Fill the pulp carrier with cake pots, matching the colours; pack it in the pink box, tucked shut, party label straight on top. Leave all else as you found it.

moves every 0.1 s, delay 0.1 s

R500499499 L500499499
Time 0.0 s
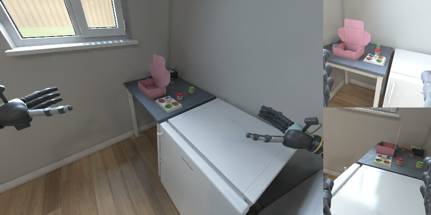C535 R600587342430508571568476569126t500425645i523574647m500574647r477574647e636597216 L411560345568507573573496432126t500576645i523426647m500426647r477426647e370604237 E503536

R500498499 L500498499
R500494499e500495500 L500495499e500495500
R500490499e500490500 L500490499e500491500
R500485499e500485500 L500485498e500486500
R500482499e500482500 L500482498e500482500
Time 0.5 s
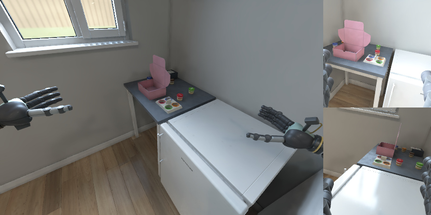C535 R600586342430508571568476569126t500425645i523574647m500574647r477574647e637597216 L411560345568507573573496432126t500576645i523426647m500426647r477426647e370604237 E503536

R500477499e500479501 L500478499e500479500
R500474499e500478501 L500474499e499476502
R500474498e501478501 L499474499e498476502
R499477498e501479500 L499477499e499478501
R499479499e500479500 L500479499e500479500
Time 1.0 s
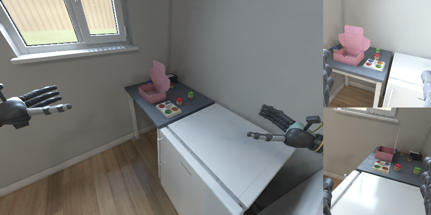C535 R600585342430508571568476569126t500425645i523574647m500574647r477574647e637597216 L411559345568507573573496432126t500576645i523426647m500426647r477426647e370603238 E503536

R500477499e500478501 L500477499e500478500
R500476499e500478501 L500476499e500478500
R500477499e500478500 L500477498e500478500
R500480499e500478500 L500479498e500479500
R500479499e500478500 L500479499e500479500
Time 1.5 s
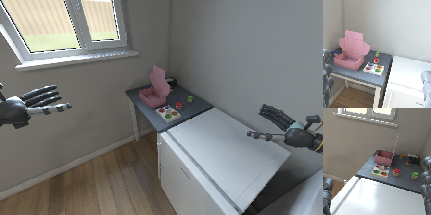C535 R600585342430508571568476569126t500425645i523574647m500574647r477574647e637597216 L411558345568507573573496432126t500576645i523426647m500426647r477426647e370603238 E503536

R500478499e500479500 L500478499e500479500
R500478499e500479500 L500478499e500479500
R500478498e500479500 L500478499e500479500
R500479498e500479500 L500479499e500479500
R500479499e500479500 L500479498e500479500
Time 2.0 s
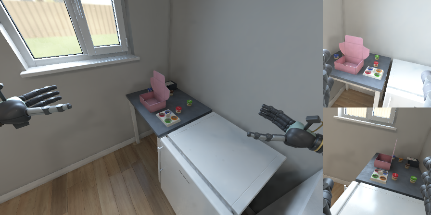C535 R600585342430508571568476569126t500425645i523574647m500574647r477574647e637597216 L411559345568507573573496432126t500576645i523426647m500426647r477426647e370603238 E503536

R500479499e500479501 L500479498e500479500
R500477499e500478501 L500478499e500479500
R500477499e500478500 L500477499e500478501
R500477499e500478500 L500477499e500478501
R500477498e500478500 L500477498e500478500
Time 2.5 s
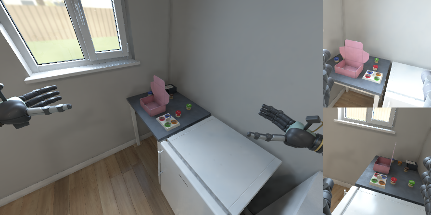C535 R600585342430508571568476569126t500425645i523574647m500574647r477574647e637597216 L411559345568507573573496432126t500576645i523426647m500426647r477426647e370603238 E503536

R500478498e500479500 L500478498e500479500
R499479499e500479500 L500479498e500479500
R499479499e500479500 L500479499e500479500
R500481499e500479500 L499481499e500480499
R500484499e500480499 L499484499e501481498
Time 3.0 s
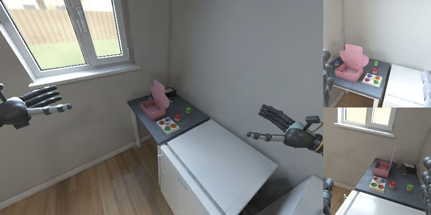C535 R600585342430508571568476569126t500425645i523574647m500574647r477574647e637597216 L411559345568507573573496432126t500576645i523426647m500426647r477426647e370604237 E503536

R500489498e499485499 L500489498e502487498
R500493498e500492500 L500493498e501493500
L500497499
R500498499
hold
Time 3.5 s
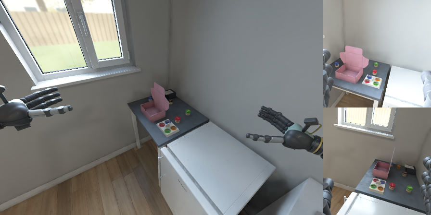C535 R600587342430508571568476569126t500425645i523574647m500574647r477574647e636597216 L411560345568507573573496432126t500576645i523426647m500426647r477426647e370604237 E503536

hold
hold
B500501499
B502504496
B504510490
B507516484
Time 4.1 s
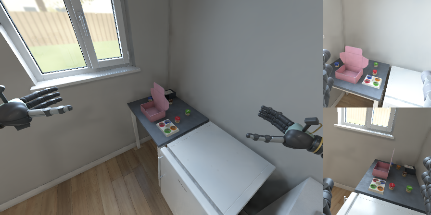C535 R599587342430508571568476569126t500425645i523574647m500574647r477574647e635597216 L411560345568507573573496432126t500576645i523426647m500426647r477426647e369604239 E503536

B509521479
B512526474
B514530469
B516535464
B519540459
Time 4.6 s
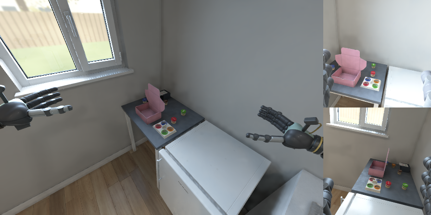C535 R600586342430508571568476569126t500425645i523574647m500574647r477574647e634597215 L411560346568507573573496432126t500576645i523426647m500426647r477426647e368604240 E503536

B521544456
B523548451
B524551447
B526555443
B528558441
